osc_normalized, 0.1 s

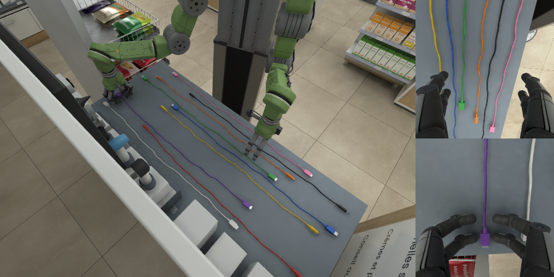R 337 -448 2, 0 0 -100, 92 -39 0, 24, tips 18 -20 131, 18 20 130, -18 20 131, -18 -20 131. L 351 238 69, 0 0 -100, -96 26 0, 126, tips 18 74 147, 18 -74 147, -18 -74 147, -18 74 147. Base. Camera 843 216 821, -48 -20 -85, -39 92 1

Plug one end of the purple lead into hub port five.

[0.000, 0.003, -0.008, 0.001, -0.007, -0.014, 0.74, 0.000, 0.012, 0.000, 0.000, -0.014, 0.000, 0.000, -0.014, 0.000, 0.000, 0.014, 0.000, 0.000, 0.000, 0.000, 0.000, 0.000, 0.000, -1.00, 0.000, 0.000, 0.000, 0.000, 0.000, 0.000, 0.000, 0.000, 0.000, 0.000, 0.000, 0.000, 0.000, 0.000, 0.000]
